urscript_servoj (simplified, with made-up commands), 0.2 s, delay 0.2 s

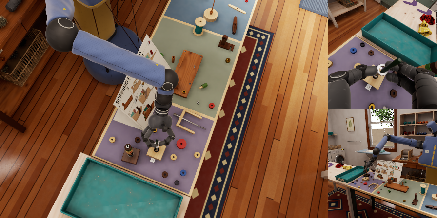R joints 112 38 -132 79 -72 -18 -99, 970 -581 161, 32 -57 -76, -71 -67 20, 17, tips 0 -22 158, 15 15 159, -15 20 160. Torso joints 646. Base. Camera 1157 -827 1430, -20 30 -93, 78 63 3
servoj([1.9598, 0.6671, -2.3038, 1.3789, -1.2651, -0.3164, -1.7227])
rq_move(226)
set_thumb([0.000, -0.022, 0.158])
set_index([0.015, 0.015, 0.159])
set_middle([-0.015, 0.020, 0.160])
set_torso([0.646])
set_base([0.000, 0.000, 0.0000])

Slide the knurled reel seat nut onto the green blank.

servoj([1.8542, 0.6631, -2.2775, 1.3693, -1.2429, -0.4428, -1.6872])
rq_move(251)
set_thumb([0.000, -0.019, 0.157])
set_index([0.015, 0.015, 0.158])
set_middle([-0.015, 0.014, 0.157])
set_base([0.000, 0.000, -0.0003])
